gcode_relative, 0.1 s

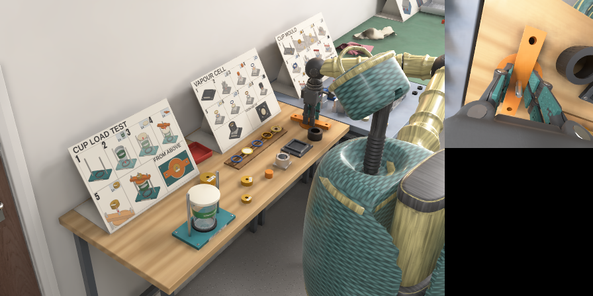R 639 -520 26, 0 0 -100, -27 96 0, 32. Camera -505 1040 1139, 61 -56 -55, -68 -73 -1

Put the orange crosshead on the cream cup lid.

G91 G1 X0.1 Y0.8 Z11.7 A0.0 B0.0 C0.0 S20.3
